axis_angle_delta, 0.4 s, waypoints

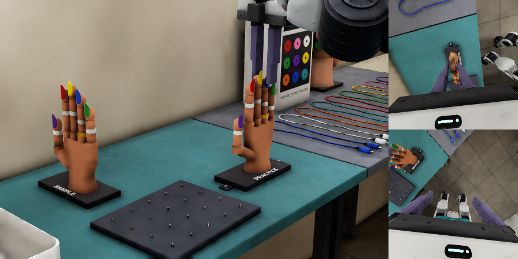R 370 45 348, 0 0 -100, -1 -100 0, 128. L 501 345 225, 0 0 -100, -68 -74 0, 30. Camera -824 390 553, 94 8 -32, 8 -100 0

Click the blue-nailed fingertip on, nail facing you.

right position: 0.0 0.0 0.0
left position: -0.9 -1.2 4.9; rotation: -0.26 -0.97 0.06 0.1; gripper: 7.0
